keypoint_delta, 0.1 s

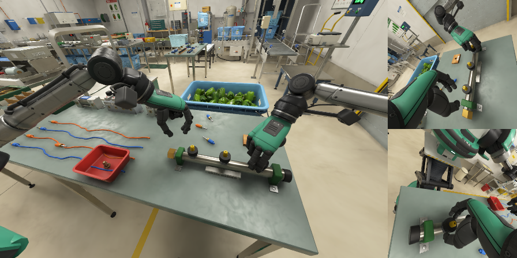R 188 343 231, 1 100 -1, -79 0 -61, 44, tips 15 17 124, 24 76 125, 6 76 125, -10 40 66, -21 39 59. L -64 254 290, 0 100 0, -91 0 -42, 28, tips 15 -25 124, 24 -68 125, 6 -68 125, -10 -40 66, -21 -39 60. Base. Head 15 29. Camera 426, -4 65 76, 100 6 0

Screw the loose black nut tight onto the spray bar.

R499499500474500522530500480t499499500m500500500r500500500l500500500 L500500500500500500500500500t500500500r500500500l500500500 B500500500 E500500
